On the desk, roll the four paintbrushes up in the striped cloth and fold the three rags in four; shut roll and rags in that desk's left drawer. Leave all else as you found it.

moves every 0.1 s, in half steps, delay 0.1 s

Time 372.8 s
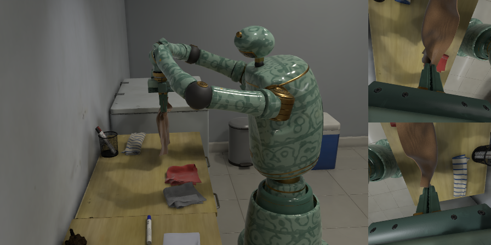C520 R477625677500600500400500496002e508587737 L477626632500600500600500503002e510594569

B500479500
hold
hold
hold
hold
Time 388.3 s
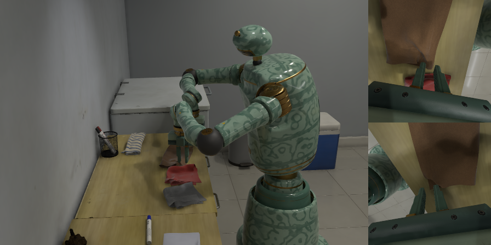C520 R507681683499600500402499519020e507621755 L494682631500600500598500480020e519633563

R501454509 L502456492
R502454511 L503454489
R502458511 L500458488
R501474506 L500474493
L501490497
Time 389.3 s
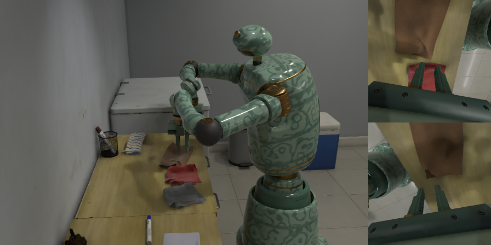C520 R505669687499600500402499518030e508611759 L494670630500600500599500488026e517623561

R472490531500494500505 L495500526500464500504
R472490531500494500500 L497500525500464500500
R471488532500494500505 L497500525500464500503
R471490532500494500500 L495500526500464500500
R471490532501494502505 L495500526500464500503
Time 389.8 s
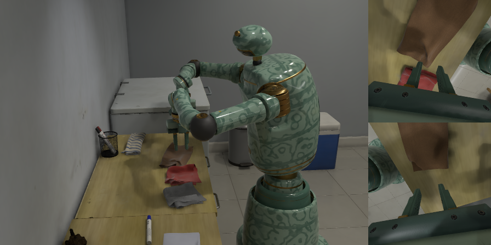C520 R496666696500600499401500513040e513611766 L492671637500600500598500522033e514621567

R472490531503494501500 L495500526500464500500
R472490531500494500505 L497500525500464500503
R471490530500494500500 L496500524500464500500
R469490526500494500506 L495500526500464500503
R465492519500496500500 L495500526500464500500e491496524
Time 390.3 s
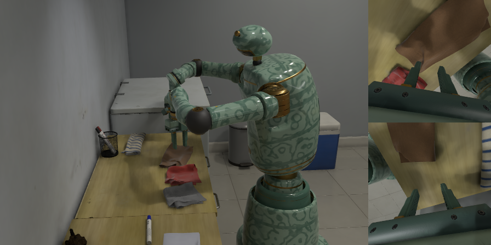C520 R488664704500600500400500507056e516611771 L491671644500600500584500554042e510618573

R463494513500496500506 L497500525500464500503
R460496508 L496502524500464500500
R459496506501498502506 L495504522501466502500
R459496506501496502500 L498506523501470502500
R459494506501496502505 L497510518500472500500
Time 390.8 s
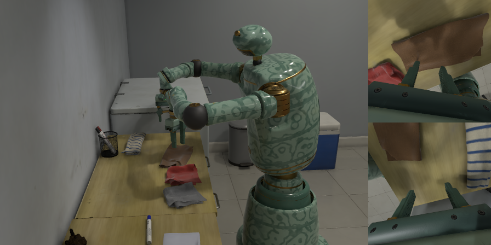C520 R477663707500600500400500503068e515611769 L489672651500600500562500579045e508616580

R459494506 L497512518500474500500
R458496505500498500506 L496514517500474500503
R459496506500496500500 L498516515500474500500
R459496506499496503506 L499516517500476500503
R459494506499496503500 L497514518500474500500
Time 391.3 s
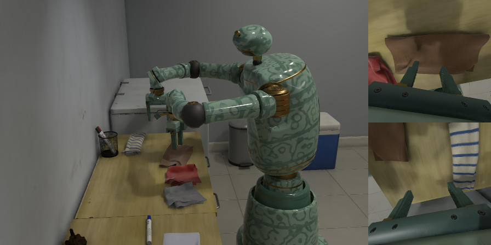C520 R465662708501600500400501500085e512612765 L488676656500600500540500592049e506616585

R461496505500498500505 L496514517500474500500
R458496505500498500500 L496514517500474500500
R463496504501496502500 L498514515500476500500
R477496505 L499508510501486502500
R494498501 L502500503501496502500
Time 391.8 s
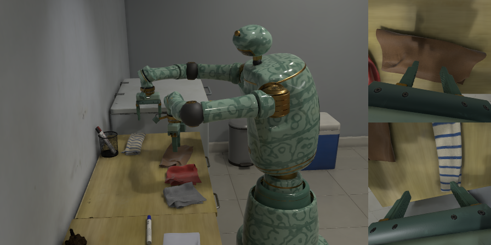C520 R454661710500600500400500497090e508612759 L487680660500600500518500598049e505616590

hold
hold
L502506499
L501514497
L501518497e502520499
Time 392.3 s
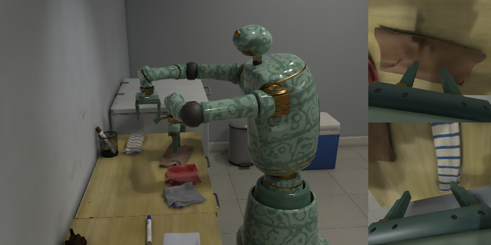C520 R454661710500600500400500497090e508612758 L487681660500600500517500598049e505617590

L499516498
L500516500
L502516499
L502512499
L502508499
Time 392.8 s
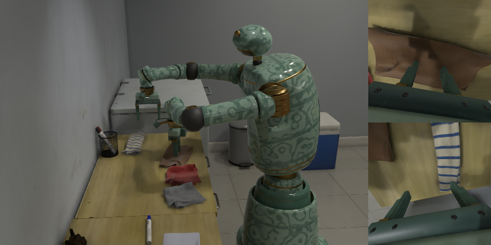C520 R454661710500600500400500497090e508612758 L487686660500600500517500598049e506621590

L502508499
L500508500
hold
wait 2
L502500499
L502502499
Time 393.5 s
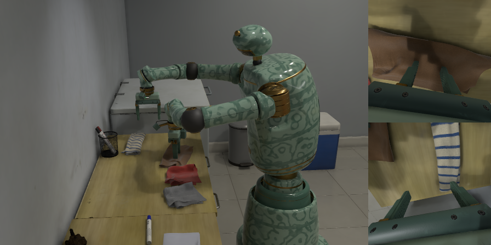C520 R454661710500600500400500497090e508612758 L487688660500600500517500598049e506622590

L500504500
L501506502
L503506501
hold
hold
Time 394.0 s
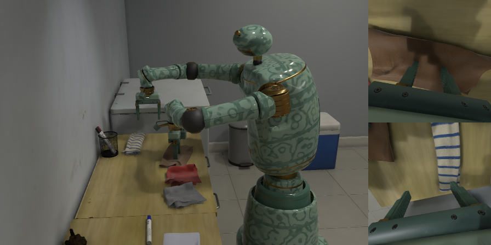C520 R454661710500600500400500497090e508612758 L487688660499600500517500598049e506623590

hold
L503506501500500500494
hold
hold
L502504499
L502506499501500497495
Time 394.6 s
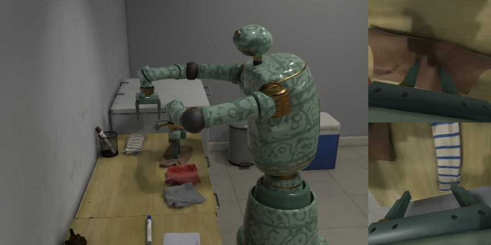C520 R454661710500600500400500497090e508612758 L487688660499600500517500598044e506623590

hold
L502504499500500500500
hold
L502506499500500500495
hold
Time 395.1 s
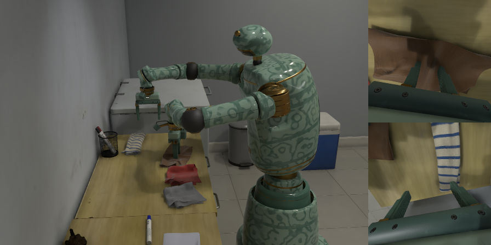C520 R454661710500600500400500497090e508612758 L487688660499600500517500598034e506623590

hold
L503504501
L503504501500500500494
hold
L502506499
hold
L502506499501500497495
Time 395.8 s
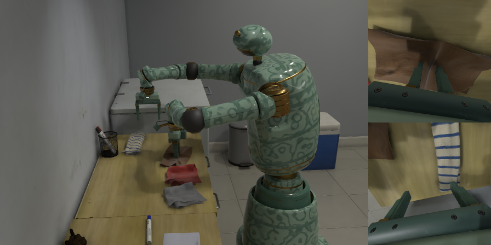C520 R454661710500600500400500497090e508612758 L487688660499600500517500598029e506623590

hold
L502504499500500500500
hold
L503506501500500500494
hold
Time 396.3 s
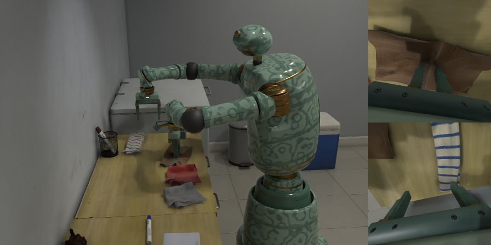C520 R454661710500600500400500497090e508612758 L487688660500600500517500598024e506623590

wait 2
L502504499500500500495
hold
L501506502
hold
L502506499501500497495
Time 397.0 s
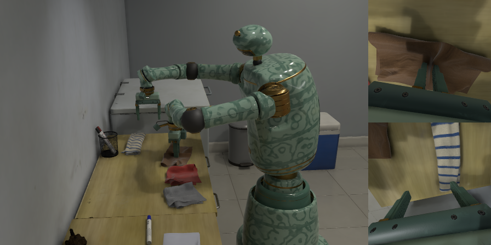C520 R454661710500600500400500497090e508612758 L487688660499600500517500598014e506623590

hold
L502504499500500500500
hold
L503506501500500500497
hold
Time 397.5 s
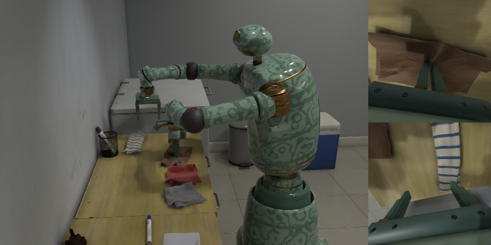C520 R454661710500600500400500497090e508612758 L487688660500600500518500598009e506623590

L503506501500500500505
hold
L502504499500500500497
L502506499
hold
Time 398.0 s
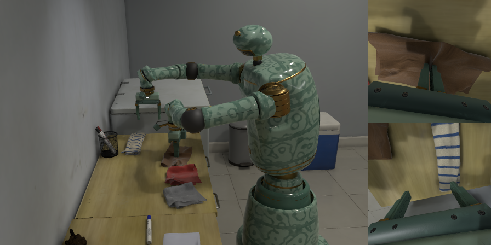C520 R454661710500600500400500497090e508612758 L487688660499600500517500598003e506623590

hold
hold
L502504499499500498504
hold
hold
L502506499
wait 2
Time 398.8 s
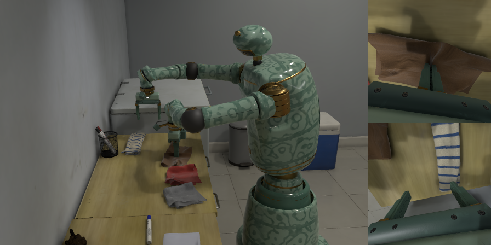C520 R454661710500600500400500497090e508612758 L487688660500600500517500598002e506623590

L500500500
hold
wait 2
L502500499500500500510
L502500499500500500506
hold
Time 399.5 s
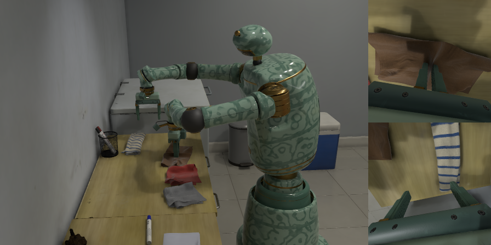C520 R454661710500600500400500497090e508612758 L487688660500600500517500598012e506623590

hold
L501500502500500500505
hold
L500500500500500500506
hold
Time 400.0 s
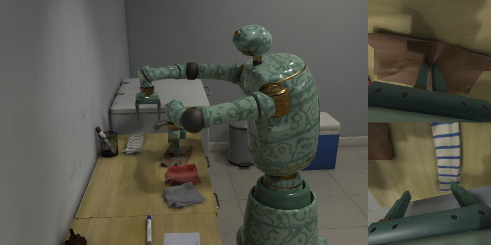C520 R454661710500600500400500497090e508612758 L487688660500600500517500598017e506623591

L502500499500500500505
hold
L502500499500500500506
hold
hold
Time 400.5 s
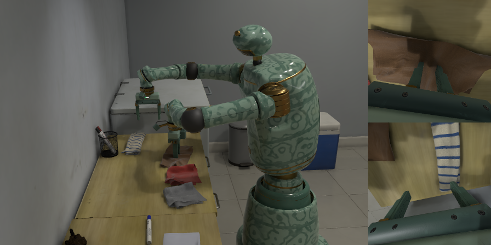C520 R454661710500600500400500497090e508612758 L487688659500600500517500598028e506623590

hold
L501496502500500500503
L501494502500500500506
L501490502
L500488500502500499516
L500490500
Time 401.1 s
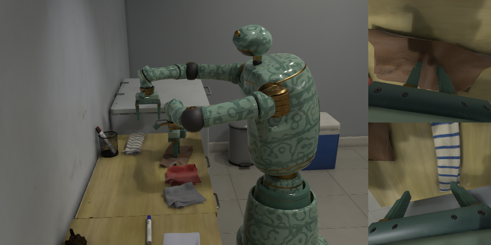C520 R454661710500600500400500497090e508612758 L487687660500600500517500598048e506622591

L498494501500500500516
hold
L500498500500500500516
hold
L500498500
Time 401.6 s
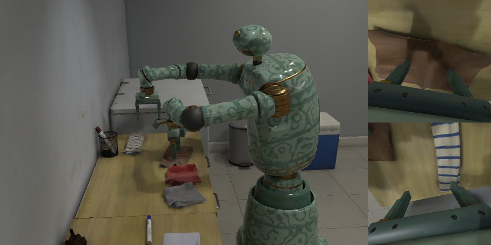C520 R454661710500600500400500497090e508612758 L486686660501600500517500598082e506621590

L500502500
L500506500
L500508500
L502508499
L503506501
L501506502
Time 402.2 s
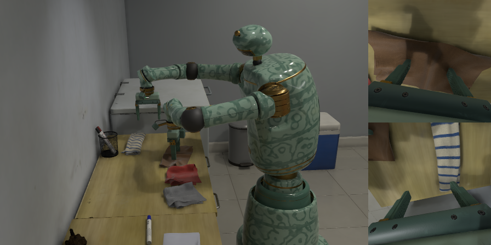C520 R454661710500600500400500497090e508612758 L486688660501600500517500598082e506622591

L500504500
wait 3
L500504500
hold
L502506499
L502506499501500502492
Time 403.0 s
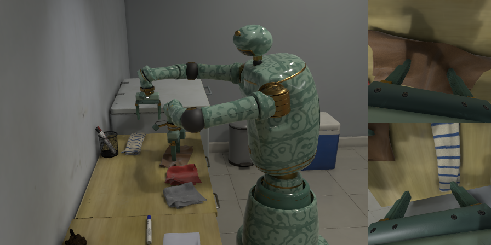C520 R454661710500600500400500497090e508612758 L486688660500600500517500598082e506623591

hold
hold
hold
L500506500502500499496
hold
L503508501502500499493
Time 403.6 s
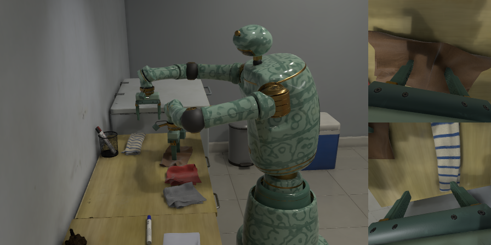C520 R454661710500600500400500497090e508612758 L486688660500600500517500598071e506623591

hold
L503506501502500499495
hold
L501506502502500499493
hold
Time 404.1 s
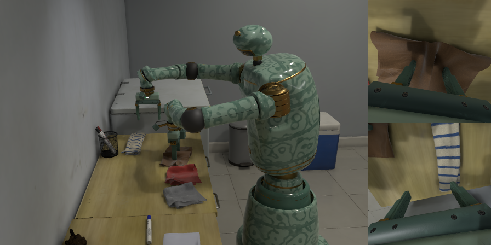C520 R454661710500600500400500497090e508612758 L486688660500600500517500598060e506623591

L503506501502500499495
hold
L503506501500500500494
hold
L503508501502500499494
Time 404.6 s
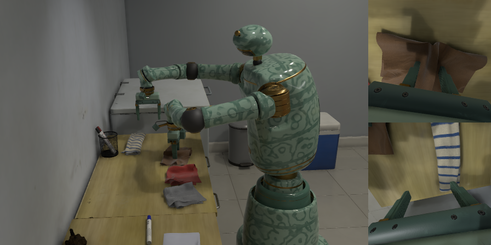C520 R454661710500600500400500497090e508612758 L486688660500600500517500598043e506623591

L502506499
L502506499502500499494
hold
L501508502500500500495
hold
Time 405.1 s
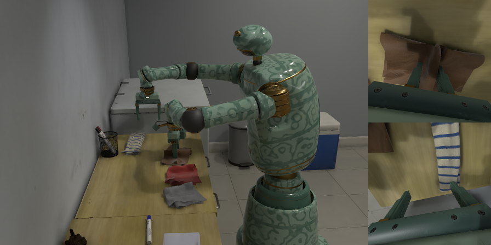C520 R454661710500600500400500497090e508612758 L486688660500600500517500598031e506623590

L503506501501500497493
hold
L502506499500500500495
hold
L502508499500500500494
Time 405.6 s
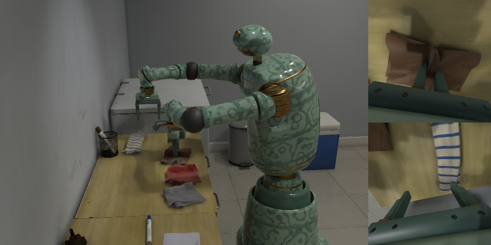C520 R454661710500600500400500497090e508612758 L486688660500600500517500598016e506623591

hold
L502506499502500499495
hold
hold
hold
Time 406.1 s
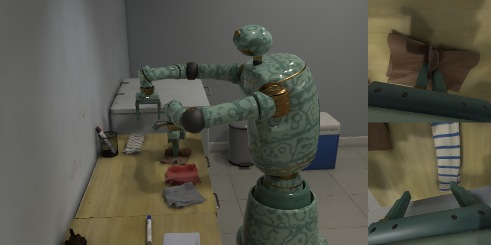C520 R454661710500600500400500497090e508612758 L486688660500600501517499599010e506623590

L502508499499500498496
hold
hold
L502506499500500500500
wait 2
L502494499500502500500
L504488500
L504482500500502500500
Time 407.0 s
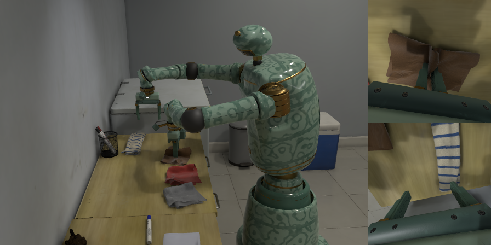C520 R454661710500600500400500497090e508612758 L486688660500600500518500598010e506622590

L504478500500504500500
L504474500500506500497
L505472497500510500497
L507470496500512500497
L508470498500510500497
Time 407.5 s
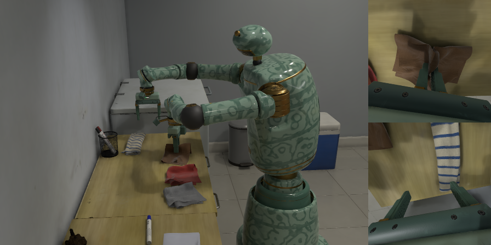C520 R454661710500600500400500497090e508612758 L487682660500600500523500597009e506619589

L508468498499510498497
L506470499499510498497
L504482500500506500497
L502494499500502500497
L502498499500500500497
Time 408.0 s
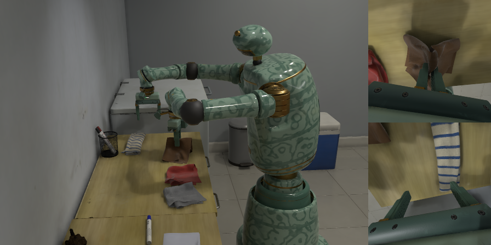C520 R454661710500600500400500497090e508612758 L489675659500600500531500595009e506614588

L500498500500500500497
L501500502498500501497
L503500501498500501497
L502500499500500500497
hold
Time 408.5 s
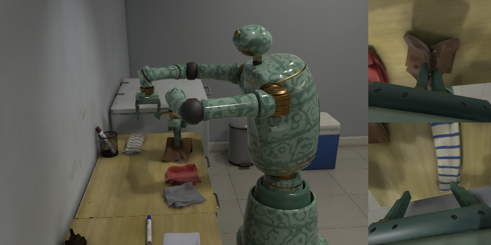C520 R454661710500600500400500497090e508612758 L489675659500600500531500595009e505614589

L500498500500500500497
hold
L504488500500504500500
L511474498500510500500
L512462497500516500500
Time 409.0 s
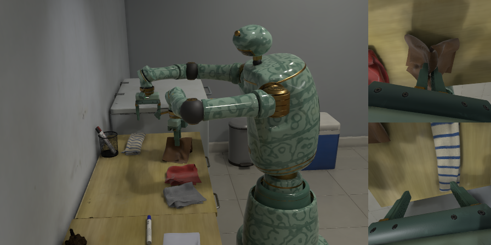C520 R454661710500600500400500497090e508612758 L489674659500600500532500595009e505613589

L512460497500516500500
L514462496500516500500
L516466495500516500500
L517472494502520499500
L520480495502524499500
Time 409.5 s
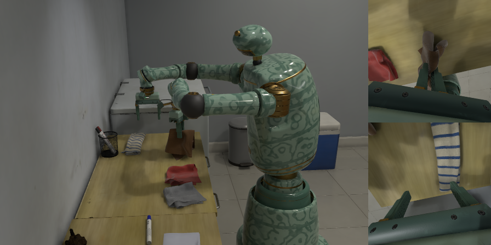C520 R454661710500600500400500497090e508612758 L492664658500600500546500589009e506607587

L524488493502526496500
L525492491502528496500
L525494491502526496500e502516485
L527494490504526495500e503516486
L527494490505528497500
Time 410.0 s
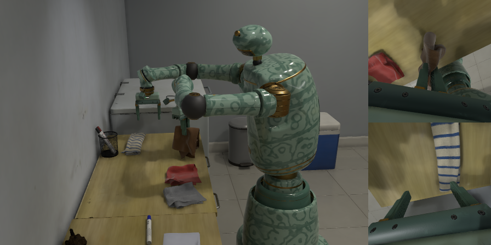C520 R454661710500600500400500497090e508612758 L498661656503600502566497575009e507608583

L527494490503528498500
L528496492502528496500
L528498492502526496500
L530498491504524495500
L532498492504524491500
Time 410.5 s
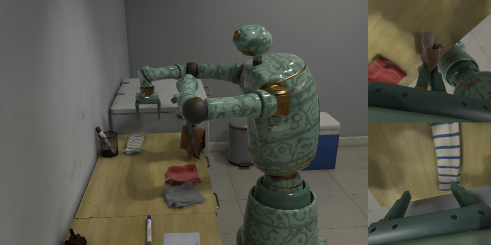C520 R454661710500600500400500497090e508612758 L506660654507600504583492555009e508610579

L535500492503524489500
L537502491503522489500
L539502490503522489500
L537502491504522491497
L537502491504522491500e503522493
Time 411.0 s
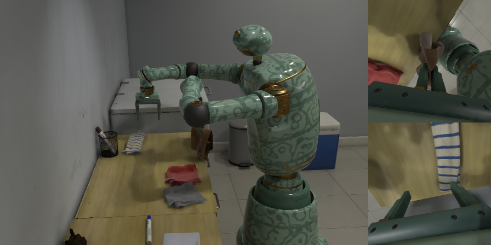C520 R454661710500600500400500497090e508612758 L515660652517598505592482535009e509613577

L537502491504524488500
L537506491504524488500
L534508493503522489500
L529512494501516490497
L523520495502510492500
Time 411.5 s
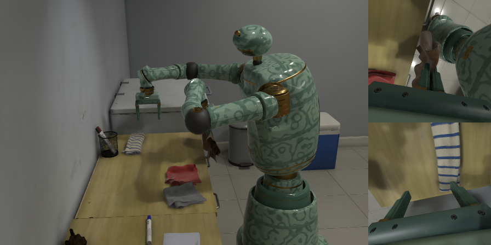C520 R454661710500600500400500497090e508612758 L525662649528596504595472514004e510619575

L518526496502508492500
L515528498499506491500
L513530499500506493500
L513532499500506493500
L515532498500506493500
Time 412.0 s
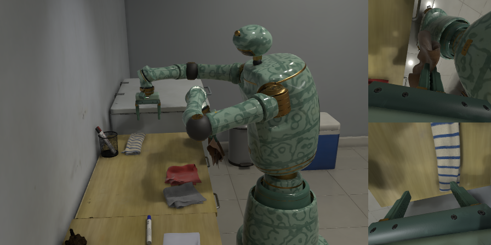C520 R454661710500600500400500497090e508612758 L529669649536593502593464506003e511625575

L513532499502506492500
L509524499501504494500
hold
L503500501
hold
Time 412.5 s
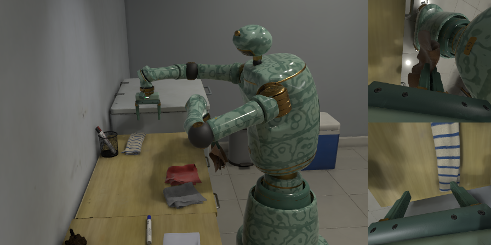C520 R454661710500600500400500497090e508612758 L532676648541591501591459502003e512632575

hold
hold
hold
hold
L481502500e502508499
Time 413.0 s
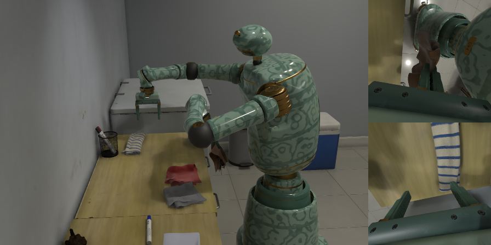C520 R454661710500600500400500497090e508612758 L532676648540591501591460502003e512632576

L461506498501500497500
L455510500
L453510501
L455508500
L455508500
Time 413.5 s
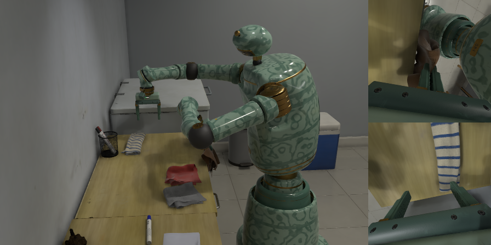C520 R454661710500600500400500497090e508612758 L523678648542591501591458502003e512633576

L455508500500500500500
L455508500
L455510500502500499500
L456510501
L458510500499500498500
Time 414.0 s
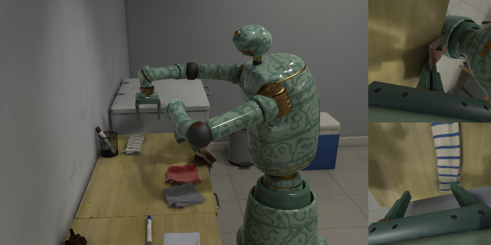C520 R454661710500600500400500497090e508612758 L510680648543590501590457502003e511633579

L460510499499500498500e497508518
L461510501501500497500
L461510501
L460510499500500500500
L460510499500500500500
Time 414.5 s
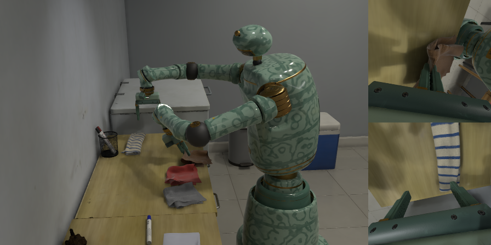C520 R454661710500600500400500497090e508612758 L499684648546589501589454502003e510634584

L460510499501500497500
L461508501
L477506500
L493504500
hold
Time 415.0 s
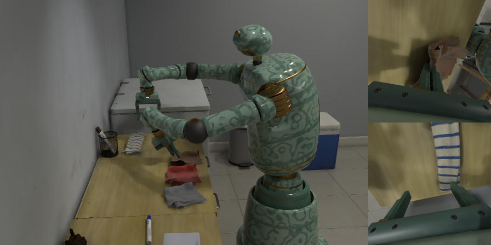C520 R454661710500600500400500497090e508612758 L489686647548588501588452502003e508633590

hold
L497502499500500507510
L494500499499500514509
L496498500501500516500
L494496499499500514503
